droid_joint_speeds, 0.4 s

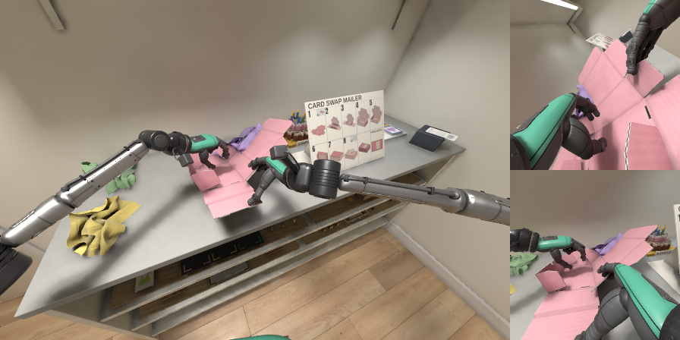R joints 78 59 -84 127 32 -43 107, 496 -38 137, 12 67 -73, 99 -11 7, 96, tips 16 -21 118, 21 114 119, 4 115 121, -13 114 117, -28 112 97. L joints 64 37 -55 84 78 -44 -21, 638 65 112, 24 -25 -94, -58 74 -34, 41, tips 15 -19 124, 24 -75 125, 6 -75 125, -10 -40 66, -22 -40 58. Torso joints 230. Base. Head -6 33. Camera 150 -9 488, 75 -9 -66, -10 -99 1

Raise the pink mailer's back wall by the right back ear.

[0.50, 0.00, -0.30, -0.29, 0.90, 0.29, -1.27, 0.00, 0.000, 0.000, 0.000, 0.000, 0.000, 0.000, 0.000, 0.000, 0.000, 0.000, 0.003, 0.000, 0.000, 0.000, 0.000, -0.17, 0.39, 0.10, 0.21, 0.46, -0.31, -0.52, 0.57, 0.000, 0.000, 0.000, 0.000, 0.000, 0.000, 0.000, 0.000, 0.000, 0.000, 0.000, 0.000, 0.002, 0.003, 0.004, 0.000, 0.000, 0.000, 0.000, 0.00, 0.00]
